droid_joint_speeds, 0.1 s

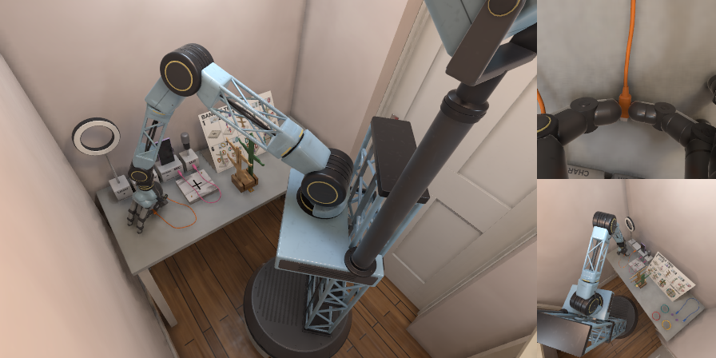R joints 12 57 10 100 -22 20 -51, 735 -48 813, 7 2 -100, 42 91 4, 6, tips 0 -18 157, 30 98 175, 0 12 160, -30 97 176. Torso joints 618. Camera 182 620 1902, 6 -66 -74, -98 -16 7

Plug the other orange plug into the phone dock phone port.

[0.00, -0.04, 0.01, 0.03, 0.00, 0.01, 0.01, 0.95, 0.000, 0.000, 0.000, 0.000, 0.000, 0.000, 0.000, 0.000, 0.000, 0.000, 0.000, 0.000, -0.001]
